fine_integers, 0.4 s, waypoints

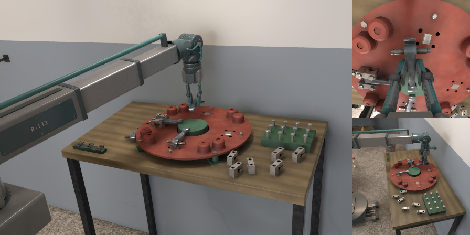R 852 -215 922, 1 1 -100, 23 -97 -1, 19. Camera -373 -805 1468, 80 44 -41, 45 -89 -9
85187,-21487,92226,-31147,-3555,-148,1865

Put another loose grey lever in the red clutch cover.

86521,-24494,90347,-31435,-50,-22,979
